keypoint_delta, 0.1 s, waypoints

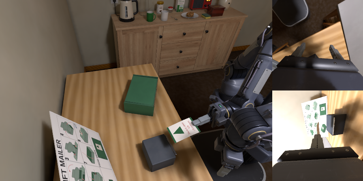R 240 576 414, -93 18 -32, 17 98 6, 0. L 299 597 268, 0 100 0, -32 0 -95, 85. Base. Camera 758, -1 68 73, 100 1 0

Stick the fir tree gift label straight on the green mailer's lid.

R500500500501505501499496500 L500500500 B500500500
